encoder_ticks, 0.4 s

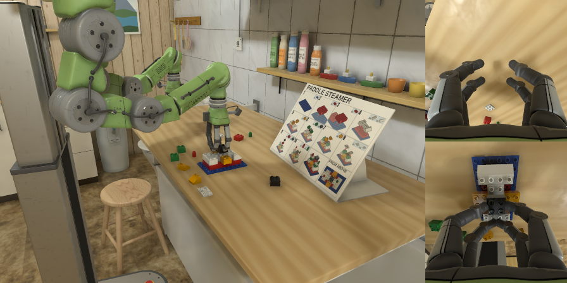R joints -28 -21 83 46 127 140 -123, 437 -4 937, -2 0 -100, 13 -99 -1, 25, tips 18 -20 145, 18 21 146, -18 4 146, -18 -5 146. L joints 42 -24 81 56 119 149 -52, 371 456 955, 0 0 -100, 63 78 0, 42, tips 19 29 147, 18 -29 147, -18 -29 147, -18 29 146. Torso joints 748. Base. Camera 132 -989 1360, 26 89 -36, 96 -29 -2
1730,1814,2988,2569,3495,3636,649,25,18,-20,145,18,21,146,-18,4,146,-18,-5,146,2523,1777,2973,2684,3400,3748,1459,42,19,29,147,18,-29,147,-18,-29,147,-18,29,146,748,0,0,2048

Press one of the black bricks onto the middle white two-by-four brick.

1723,1806,2980,2586,3497,3623,666,10,18,10,130,18,-23,119,-18,-37,112,-18,37,112,2524,1777,2973,2683,3400,3748,1459,42,19,29,147,18,-29,147,-18,-29,147,-18,29,146,748,0,0,2048
